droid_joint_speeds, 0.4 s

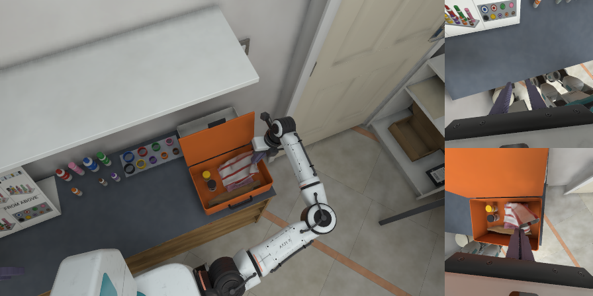R joints 125 86 -119 82 108 -94 6, 399 -520 199, 5 27 -96, -15 -95 -27, 3. L joints 112 89 -100 111 105 -98 18, 351 411 212, -2 -17 -98, -10 -98 17, 39. Torso joints 356. Base. Camera 57 -235 1281, 37 -16 -91, -40 -92 -1

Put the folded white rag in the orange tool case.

[0.18, -0.02, -0.22, -0.07, 0.02, 0.01, -0.13, 0.99, 0.01, 0.00, 0.01, 0.00, 0.01, -0.02, 0.00, 0.69, -0.007, 0.000, 0.000, 0.000]
